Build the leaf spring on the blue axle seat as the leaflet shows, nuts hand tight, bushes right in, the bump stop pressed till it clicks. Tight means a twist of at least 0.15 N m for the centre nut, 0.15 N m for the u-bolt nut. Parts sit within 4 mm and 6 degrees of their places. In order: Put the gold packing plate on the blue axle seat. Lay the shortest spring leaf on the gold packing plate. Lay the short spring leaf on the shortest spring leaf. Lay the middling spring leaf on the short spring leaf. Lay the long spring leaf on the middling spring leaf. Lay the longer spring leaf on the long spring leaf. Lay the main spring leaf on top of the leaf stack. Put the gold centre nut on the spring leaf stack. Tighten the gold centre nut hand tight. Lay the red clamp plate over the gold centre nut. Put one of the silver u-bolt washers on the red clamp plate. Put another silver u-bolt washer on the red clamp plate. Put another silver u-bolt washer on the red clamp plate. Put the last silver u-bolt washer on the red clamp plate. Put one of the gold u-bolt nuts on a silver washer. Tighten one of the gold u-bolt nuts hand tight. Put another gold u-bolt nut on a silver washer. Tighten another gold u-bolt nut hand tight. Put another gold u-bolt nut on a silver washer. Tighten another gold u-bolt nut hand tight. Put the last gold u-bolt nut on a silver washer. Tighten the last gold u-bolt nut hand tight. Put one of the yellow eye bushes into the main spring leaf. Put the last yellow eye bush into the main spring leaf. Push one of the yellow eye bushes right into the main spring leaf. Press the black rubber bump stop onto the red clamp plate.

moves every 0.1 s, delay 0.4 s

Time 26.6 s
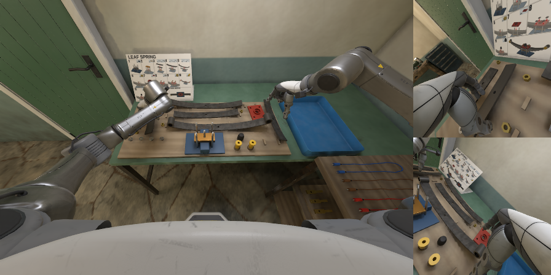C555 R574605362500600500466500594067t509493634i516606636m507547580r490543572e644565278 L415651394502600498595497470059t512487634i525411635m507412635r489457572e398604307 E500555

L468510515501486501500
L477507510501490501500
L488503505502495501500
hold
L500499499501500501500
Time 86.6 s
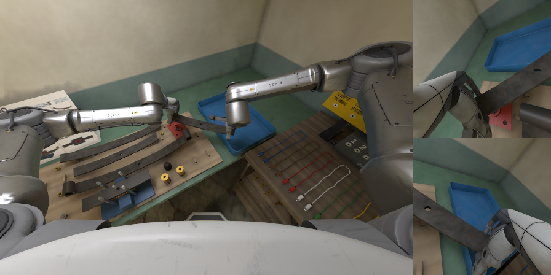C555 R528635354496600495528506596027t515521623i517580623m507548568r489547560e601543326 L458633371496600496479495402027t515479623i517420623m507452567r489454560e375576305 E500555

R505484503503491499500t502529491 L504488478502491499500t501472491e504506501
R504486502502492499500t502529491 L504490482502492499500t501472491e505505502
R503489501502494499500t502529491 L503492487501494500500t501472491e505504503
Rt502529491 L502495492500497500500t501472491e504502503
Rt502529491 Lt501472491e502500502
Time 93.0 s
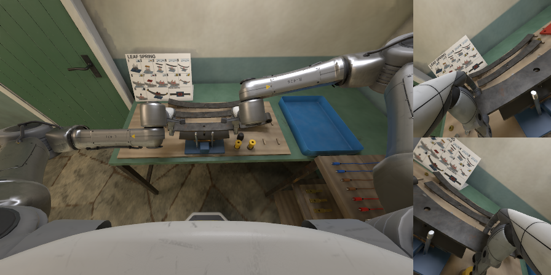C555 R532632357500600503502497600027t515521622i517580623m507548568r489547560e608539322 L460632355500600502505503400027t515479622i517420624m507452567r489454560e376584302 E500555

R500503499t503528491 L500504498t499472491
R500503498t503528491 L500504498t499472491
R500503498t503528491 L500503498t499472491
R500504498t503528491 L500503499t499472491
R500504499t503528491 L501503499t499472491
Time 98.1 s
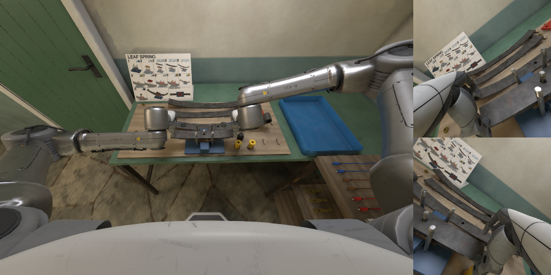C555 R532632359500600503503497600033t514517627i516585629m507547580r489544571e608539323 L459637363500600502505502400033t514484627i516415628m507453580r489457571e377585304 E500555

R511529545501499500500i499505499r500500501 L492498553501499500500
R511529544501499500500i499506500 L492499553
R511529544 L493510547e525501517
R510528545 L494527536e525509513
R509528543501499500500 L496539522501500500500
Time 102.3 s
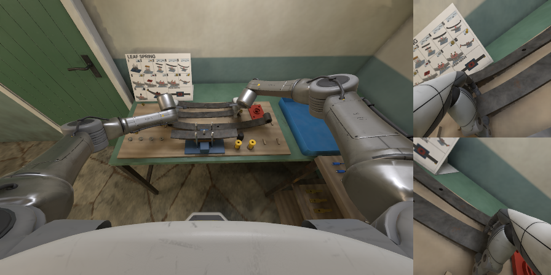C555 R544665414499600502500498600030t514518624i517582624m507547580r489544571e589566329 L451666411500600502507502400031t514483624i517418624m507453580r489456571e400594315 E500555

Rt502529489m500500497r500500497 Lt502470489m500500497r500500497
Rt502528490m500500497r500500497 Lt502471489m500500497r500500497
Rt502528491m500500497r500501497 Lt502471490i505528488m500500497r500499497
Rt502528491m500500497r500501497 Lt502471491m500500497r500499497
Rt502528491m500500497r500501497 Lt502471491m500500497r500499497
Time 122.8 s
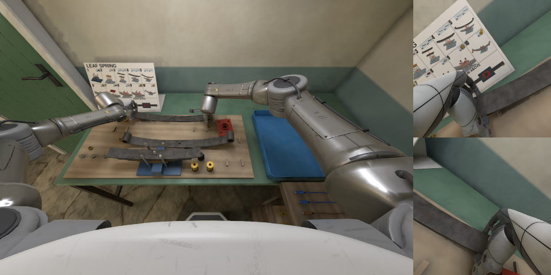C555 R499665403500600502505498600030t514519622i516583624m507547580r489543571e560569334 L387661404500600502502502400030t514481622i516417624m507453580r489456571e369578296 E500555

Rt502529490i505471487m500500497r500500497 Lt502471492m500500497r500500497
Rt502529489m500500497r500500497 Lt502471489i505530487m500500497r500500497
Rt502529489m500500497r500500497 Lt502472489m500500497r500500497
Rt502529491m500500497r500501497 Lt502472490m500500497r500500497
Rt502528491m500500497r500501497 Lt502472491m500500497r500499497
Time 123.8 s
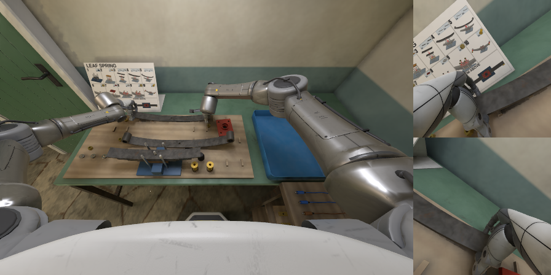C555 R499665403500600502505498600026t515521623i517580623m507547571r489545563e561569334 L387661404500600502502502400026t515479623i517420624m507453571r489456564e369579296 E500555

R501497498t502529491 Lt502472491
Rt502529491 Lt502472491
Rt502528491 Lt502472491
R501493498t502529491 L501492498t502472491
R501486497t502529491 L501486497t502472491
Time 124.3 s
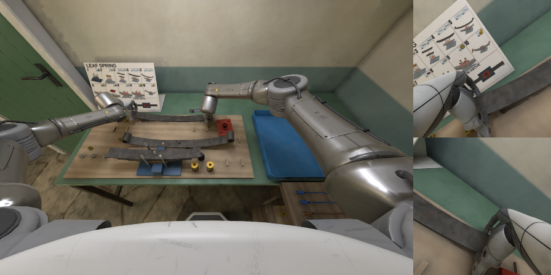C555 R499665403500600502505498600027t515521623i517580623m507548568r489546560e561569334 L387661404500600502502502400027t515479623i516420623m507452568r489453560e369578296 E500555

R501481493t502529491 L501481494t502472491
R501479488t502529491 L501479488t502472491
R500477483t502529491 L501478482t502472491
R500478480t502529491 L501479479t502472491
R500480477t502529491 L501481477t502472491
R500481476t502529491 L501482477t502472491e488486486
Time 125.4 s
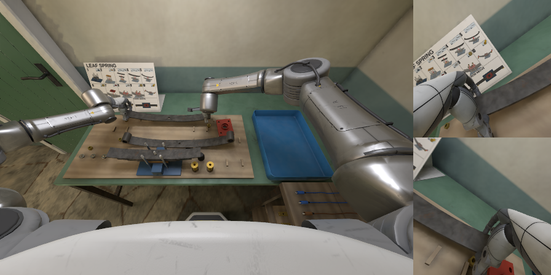C555 R499651390500600503504497600027t515521623i517580623m507548568r489546560e569557335 L386647391500600502503502400027t515479623i516420623m507452568r489453560e358568284 E500555

R499477470t502528491 L500478470t502472491e490479482
R500477468499500499500t502529490 L500478468t502472491
R500476468t502529490 L500478467499500499500t502472491
R499476467t502529490 L500478467t502472491
R499476467t502528491 L500477467t502472491
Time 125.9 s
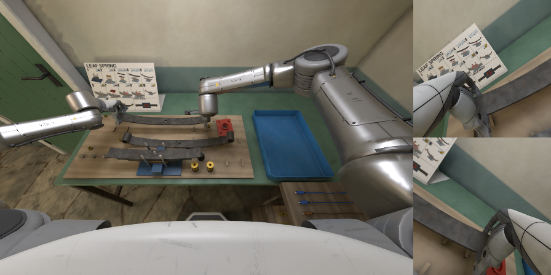C555 R498641376501600503504497600027t515521623i517580623m507548568r489546560e573549335 L386638377501600503503503400027t515479623i516420623m507452568r489453560e351559272 E500555

R500477467499500499500t502528491 L500478466t502472491
R500477467t502528491 L500479467t502472491
R499479467t502528491 L500481467t502472491
R499482467t502528491 L500484467499500499500t502472491
R499486467499500499500t502528491 L500487467t502472491
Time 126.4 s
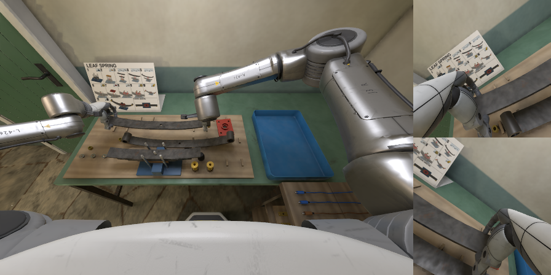C555 R498630360502600502504498600027t515521623i517580623m507548568r489546560e574541335 L385628360501600502503502400027t515479623i516420623m507452568r489453560e347546259 E500555

R499489466t502528491 L500490466t502472491
R499493468t502528491 L500494467t502472491
R500496470500500499500t502529491 L500497470500499499500t501472491
R500499473t502529491 L500500473t501472491
R499500474t502529491 L500501474t501472491
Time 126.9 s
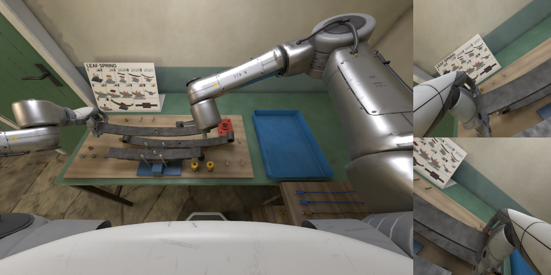C555 R497623344502600502504498600027t515521623i517580623m507548568r489546560e571536336 L384622344502600502503502400027t515479623i516420623m507452568r489453560e346531247 E500555

R499500477t502529491 L500500476t501472491
R500499480t502529490 L500499479t501472491
R501498485t502529490 L501499484t501472491
R501498492t502529491 Lt501472491
R501498497t502529491 Lt501472491
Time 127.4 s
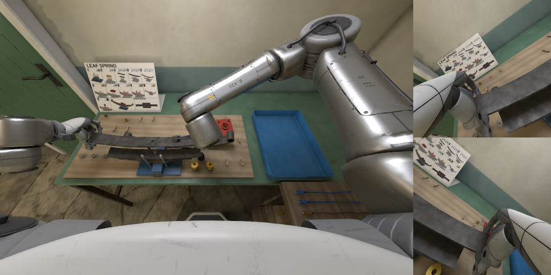C555 R496623330503600502504498600027t515521623i517580623m507548568r489546560e565538337 L384623331503600502504502400027t515479623i517420623m507452568r489453560e349521241 E500555

Rt502529491 Lt501472491
Rt502529491 Lt501472491
Rt502529491i505472489 L501496498500500500500t501472491
Rt502529491 Lt501472491
Rt502529490 Lt501472491
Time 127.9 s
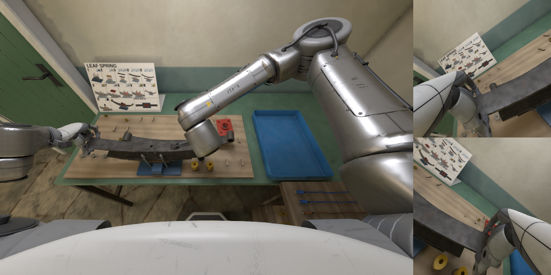C555 R496624327503600502504498600027t515521623i517580623m507548568r489546560e563538337 L384623327503600502504501400027t515479623i517420623m507452568r489453560e350519240 E500555

Rt502529490 Lt501472491
Rt502529490 Lt501472491
Rt502529490 Lt501472491
Rt502528490 Lt501472491
R501497498t502528490 Lt501472491
R501498498t502528491 L501498497t501472491
Rt502528491 Lt501472491
Rt502528491 Lt501472491
Rt502528490 Lt501472491
Rt502528490 Lt501472491
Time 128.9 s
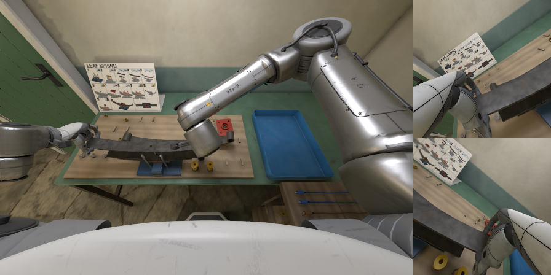C555 R496624327503600502504498600027t515521622i517580624m507548568r489546560e563539337 L384623327503600501504501400027t515479623i517420623m507452568r489453560e350519240 E500555

Rt502528490 Lt501472491
R501498498t502528491 L501499499501500500500t501472491
R501499498501500499500t502528491 L501501499502500500500t501472491
R501501498t502528491 L501502498t501472491
R501502498501500500500t502528490 L501502498t501472491
R501503498t502528490 L501502498t501472491
R501504499t502528491 L501502498t501472491
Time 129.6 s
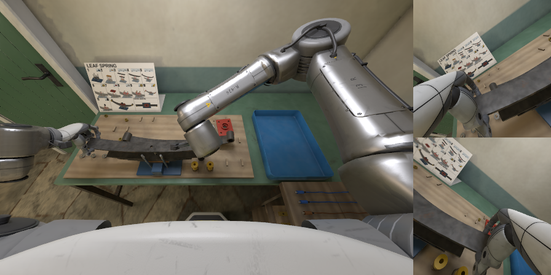C555 R496624327504600502504498600027t515521623i517580624m507548568r489546560e562539337 L384625327503600502503502400027t515479623i517420623m507452568r489453560e349520240 E500555

R501504499t502528491 L501502498t501472491
R501503498t502528491 L501503498t501472491
R501502498t502528491 L501503498t501472491
R501503498t502528491 L501503498t501472491
R501503499t502528491 L502502498t501472491
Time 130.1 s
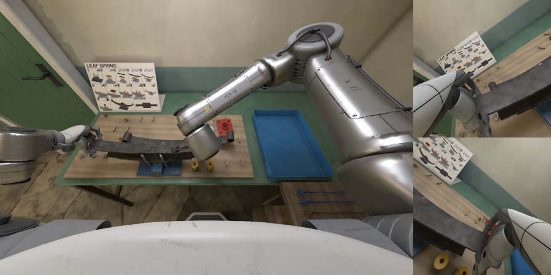C555 R496628327504600503503497600027t515521622i517580624m507548568r489546560e562541337 L384627327503600503504503400027t515479623i517420623m507452568r489453560e348522241 E500555

R502503499t502528491 L502502498t501472491
R502503499t502529490 L501503498t501472491
R501503498t502529491e500507501 L501503498t501472491
R501502498t502529491 L501502498t501472491
R501503498t502529491 L501502498t501472491
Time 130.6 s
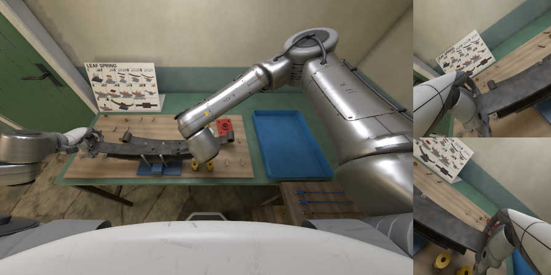C555 R496631327504600503504497600027t515521623i517580624m507548568r489546560e561544337 L384631327503600503503503400027t515479623i517420623m507452568r489453560e348525241 E500555

R501503499t502529491 L501503498t501472491
R501503499t502529491 L501503498t501472491
R501503498t502529490 L501502499t501472491
R501503498t502529490 L501502499t501472491
R501503499t502529490 L501502498t501472491
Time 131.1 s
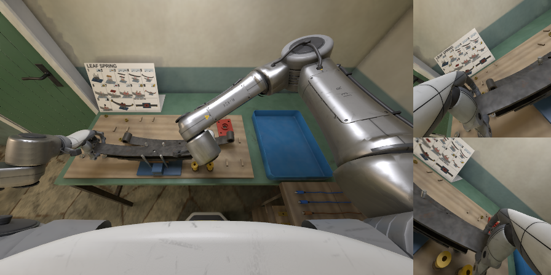C555 R496634327504600503504497600027t515521623i517580624m507548568r489546560e561547337 L384634327503600503503503400027t515479623i517420623m507452568r489453560e347528242 E500555

R501503499t502528491 L501502498t501472492
R501503498t502528490 L501502498t501472492
R501503498t502528490 L501503498t501472491
R501503498t502528490 L501503498t501472491
R502502499t502528491 L501502499t501472491
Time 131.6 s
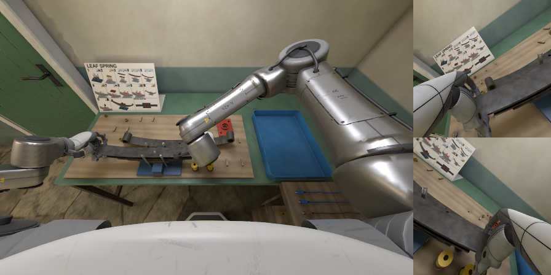C555 R496637327504600503503497600027t515521623i517580624m507548568r489546560e561549337 L384637327503600503503503400027t515479623i517420623m507452568r489453560e346531243 E500555

R502501499t502528491 L502501499t501472491
R501497499t502529491 L501496498t501472491
Rt502528491 Lt501472492
Rt502528491 L501497499t501472492
Rt502529491 Lt501472492
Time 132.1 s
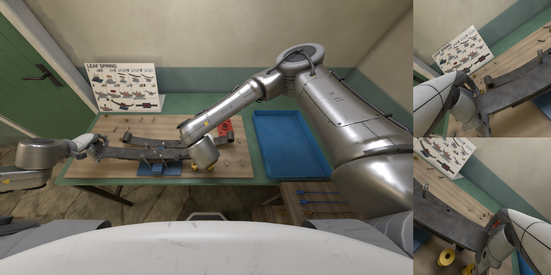C555 R496640327504600504504496600027t515521622i517580624m507548568r489546560e560551337 L384640327503600503504503400027t515479623i517420623m507452568r489453560e346534244 E500555

Rt502529491 Lt501472492
Rt502529491 Lt501472491
Rt502529491 Lt501472491
R501498498t502529490 L501498499t501472491
R501502498t502523493i504477492 L501501499t500477494i504524491
Rt500509498i501491498 L501501498t500491499i502510498
Rt500500501i500500501 Lt500500501i500500501
Rt500499500i499500500 Lt500501500i500499500
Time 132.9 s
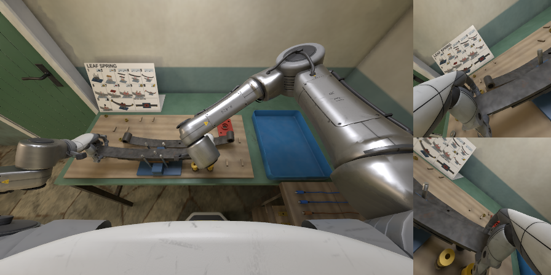C555 R496639327504600503504497600027t515521623i517580624m507548568r489546560e560551337 L384639327503600503504503400027t515479623i517420623m507452568r489453560e346533243 E500555

Rt500499500i500501500
Rt500499500 Lt500501499i500500499
Rt499498502i500502501 Lt500502500i500499501
Rt499494506i500506505m500499503r500499503 Lt499506504i500494505m500501503r500501503
Ri500507506m500499506r500499506 Lt499506505i500493507m500501506r500501505
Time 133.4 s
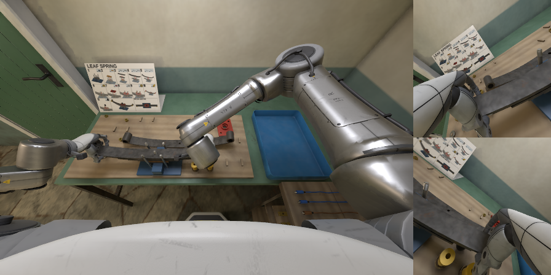C555 R496640327504600503504497600030t514519622i516583624m507548568r489546560e560551337 L384640327503600503503503400030t514481623i516417624m507452568r489453560e346534244 E500555

Rt499497503i500504504m500500506r500499506 Lt499503504m500500506r500501506
Rt500499500i500500501m500500507r500499506 Li500500501m500500507r500501506
Rm500500506r500499505 Lm500500506r500502505
R501498499m500500505r500499504 L501498499r500502504
R501491499 L501491499m500500502
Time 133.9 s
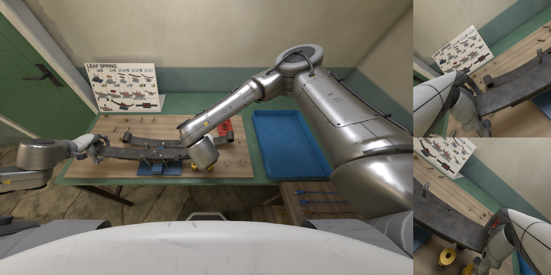C555 R496640327504600503504497600039t513513628i516590630m507547573r489545565e560551337 L383640327503600503504503400040t513488627i516410630m507453573r489454565e346534244 E500555

R502481500t500500501 L501483499t500501501m500500501
R505474502t500500501r500500501 L502476500m500500501
R511473506 L504473502i500499500
R522482515 L512481513
R535493526 L522493526
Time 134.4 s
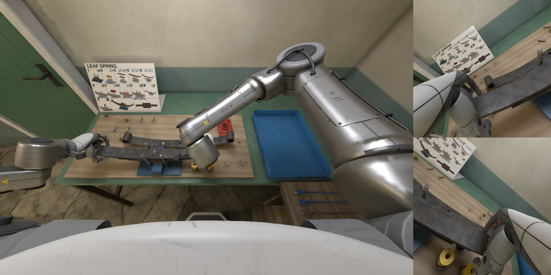C555 R496636327504600503503497600039t513513628i516589630m507547580r489544571e561549337 L384637327503600503504503400038t513487628i516412629m507453579r489457571e346531243 E500555

R542501532500501501500 L529503534500501501500
R543501533 L531506536
R542501531 L531506535
R542500531500500501500 L530505534500501501500
R542501530 L529505535
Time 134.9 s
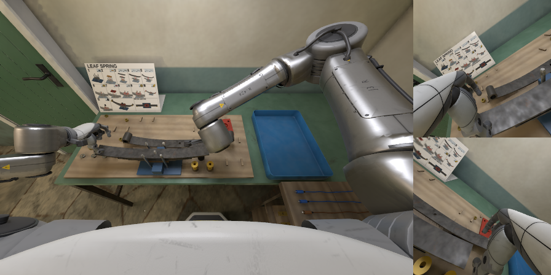C555 R509629337503600503504497600039t513513629i516589630m507547580r489544571e578539335 L391631337503600503503503400039t513487629i516411629m507453580r489457571e346535248 E500555

R543501531500501501500 L530505536e511532541
R543501532 L531505536501500501500
R543501532 L530505535
R542501531500501501500 L530506535501501501500
R542500531 L529506535
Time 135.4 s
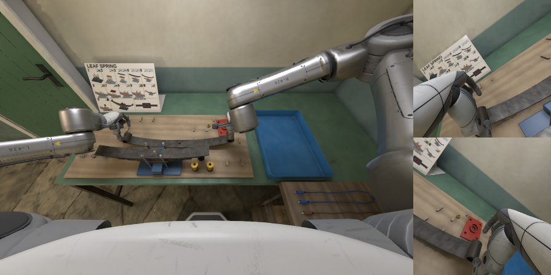C555 R530630354502600503505497600039t513513629i516589630m507547580r489544571e602534326 L406634356503600502502502400039t513487629i516411629m507453580r489457571e348555266 E500555

R542500531 L530505535
R542500532 L529505534501500501500
R542501531501501501500 L529505535
R542501531e510499491 L529505534501501501500e530513536
R539501529 L526504531
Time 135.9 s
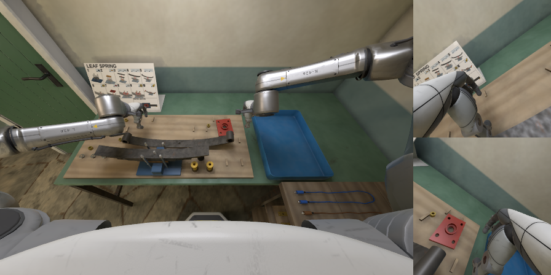C555 R552631371502600502506498600039t513513629i516589630m507547580r489544571e616531316 L421638374502600502501502400039t513487629i516411629m507453580r489457571e358568286 E500555

R535500526500500501500 L522503527
R527500519 L516503520
R519499513 L512502514
R510499507 L506501507
hold
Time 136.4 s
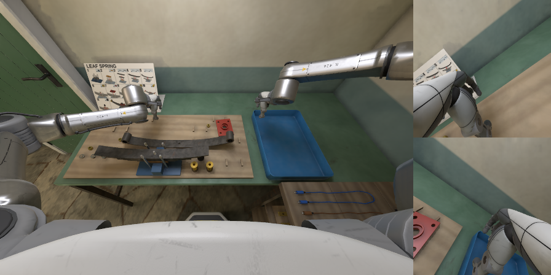C555 R572632387501600502506498600039t513513629i516589630m507547580r489544571e621531311 L434641392500600502500502400039t513487629i516411629m507453580r489457571e371575302 E500555

hold
R499498498 L499499498500500500500
hold
hold
hold
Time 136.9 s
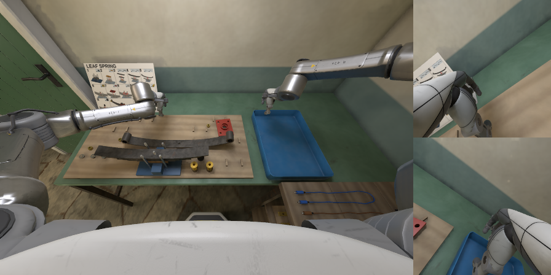C555 R577633391500600502506498600039t513513629i516589630m507547580r489544571e622531310 L438641396500600502500502400039t513487629i516411629m507453580r489457571e375577305 E500555

hold
L499499500
R498499499 L498499500
hold
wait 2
B498502500
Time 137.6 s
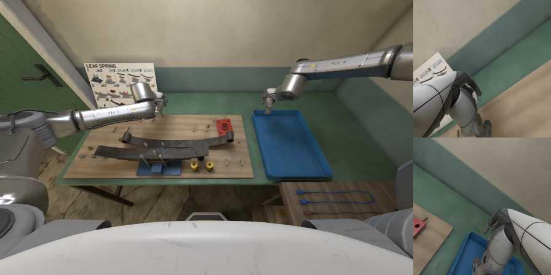C555 R577632391500600502506498600039t513513629i516589630m507547580r489544571e622531310 L437641396500600502500502400039t513487629i516411629m507453580r489457571e375577306 E500555

B493508500
B485518500
R497497496 B477529500
B470538500
B465544501
B461548501
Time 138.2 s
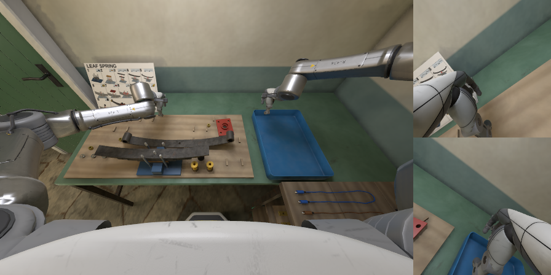C555 R576633391500600502506498600039t513513629i516589630m507547580r489544571e619531308 L437642395500600502500502400039t513487629i516411629m507453580r489457571e372576303 E500555

B459551500
B460550500
B463547501
B467542501
B472535500
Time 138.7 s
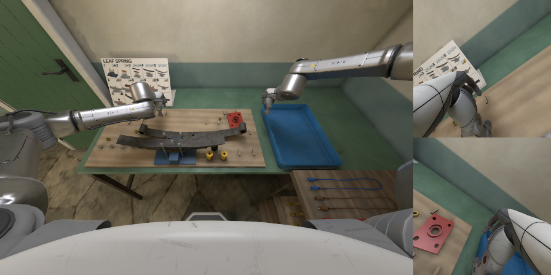C555 R577632391500600502506498600039t513513629i516589630m507547580r489544571e619531308 L437641396500600502500502400039t513487629i516411629m507453580r489457571e373577303 E500555

B479526500
B487515500
hold
hold
hold
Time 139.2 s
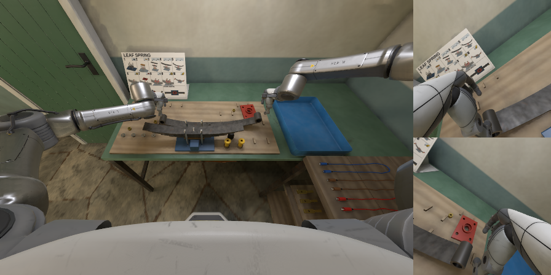C555 R577632391500600502506498600039t513513629i516589630m507547580r489544571e622531310 L438642397501600502500502400039t513487629i516411629m507453580r489457571e375577306 E500555

hold
hold
hold
hold
hold
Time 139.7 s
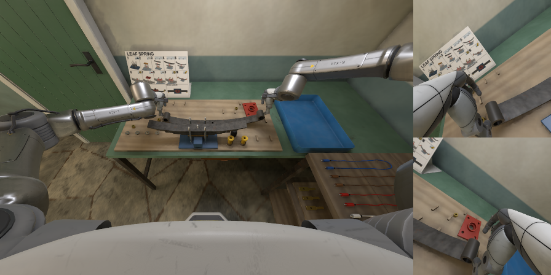C555 R577633391500600502506498600039t513513629i516589630m507547580r489544571e621531310 L437642396500600502500502400039t513487629i516411629m507453580r489457571e374577305 E500555

hold
hold
R500504498 L500504498
R500510498 L500511498
R500518499 L501518499
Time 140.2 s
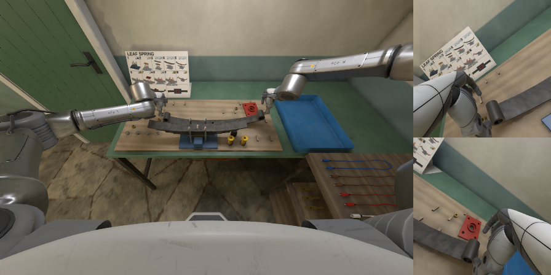C555 R577632391500600502506498600039t513513629i516589630m507547580r489544571e622531310 L437642396500600502500502400039t513487629i516411629m507453580r489457571e375577306 E500555

R500521500 L501522500
R501520499 L501520499
R500514499501501500500 L500515499
R500507498 L500507498
L500502498
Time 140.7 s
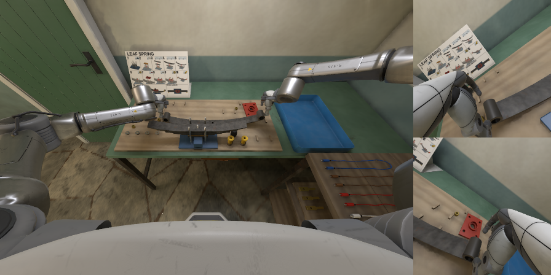C555 R577638391500600502506498600039t513513629i516589630m507547580r489544571e621536312 L438647396500600502500502400039t513487629i516411629m507453580r489457571e377581305 E500555

hold
hold
hold
hold
hold
